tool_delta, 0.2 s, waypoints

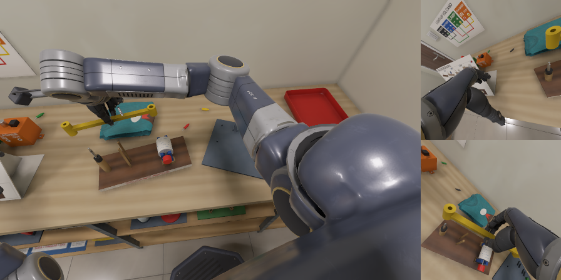R -290 396 377, 1 100 0, -31 0 95, 10, tips 15 32 124, 23 56 126, 6 57 125, -10 42 57, -22 42 52. L -525 416 214, 0 100 0, 57 0 -82, 96, tips 15 12 123, 21 -106 124, 4 -106 125, -13 -107 122, -28 -104 102. Base. Camera 675, 0 80 60, 100 0 0

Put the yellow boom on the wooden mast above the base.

R500499519500500500490t501508498i499495498m500497499r500499500l500500500 L500500500 B500500500
